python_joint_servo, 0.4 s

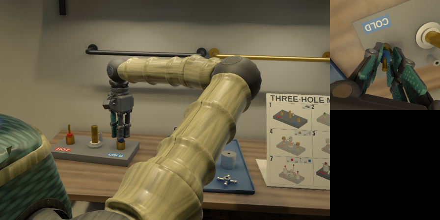R joints 108 13 75 82 109 83 -88, 792 116 93, 0 0 -100, 45 89 0, 18. Torso joints 492. Base. Camera -203 -393 536, 90 31 -30, 33 -94 2
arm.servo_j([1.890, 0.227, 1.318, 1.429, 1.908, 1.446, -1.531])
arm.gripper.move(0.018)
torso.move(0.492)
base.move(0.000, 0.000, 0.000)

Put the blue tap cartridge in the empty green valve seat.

arm.servo_j([1.874, 0.226, 1.308, 1.432, 1.896, 1.430, -1.529])
arm.gripper.move(0.000)
